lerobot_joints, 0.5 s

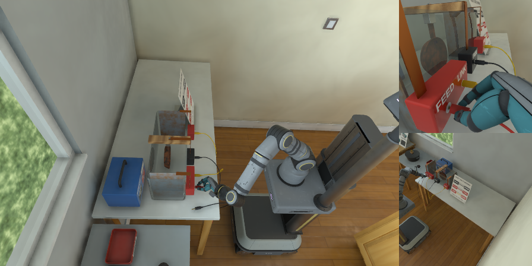R joints -4 39 35 101 93 -75 10, 558 110 900, 73 -2 -68, -3 -100 0, 0, tips 11 33 103, 13 51 106, 6 38 53. Torso joints 491. Base. Camera 627 629 1906, -6 -65 -76, -100 1 7
{"j1.pos": -3.7, "j2.pos": 39.0, "j3.pos": 34.5, "j4.pos": 100.7, "j5.pos": 92.7, "j6.pos": -74.9, "j7.pos": 9.8, "grip.pos": 0, "thumb_x.pos": 10.8, "thumb_y.pos": 32.7, "thumb_z.pos": 103.2, "index_x.pos": 12.8, "index_y.pos": 51.4, "index_z.pos": 105.8, "middle_x.pos": 5.5, "middle_y.pos": 37.7, "middle_z.pos": 52.6, "t1.pos": 491.3, "forward.pos": 0.0, "left.pos": 0.0, "turn_left.pos": 0.0}

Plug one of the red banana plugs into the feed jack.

{"j1.pos": -3.8, "j2.pos": 39.9, "j3.pos": 34.1, "j4.pos": 99.2, "j5.pos": 92.0, "j6.pos": -74.4, "j7.pos": 9.1, "grip.pos": 1, "thumb_x.pos": 18.5, "thumb_y.pos": 69.1, "thumb_z.pos": 79.0, "index_x.pos": 22.8, "index_y.pos": 10.7, "index_z.pos": 76.9, "middle_x.pos": 5.5, "middle_y.pos": 37.8, "middle_z.pos": 52.6, "t1.pos": 491.1, "forward.pos": 0.2, "left.pos": 0.1, "turn_left.pos": 0.0}
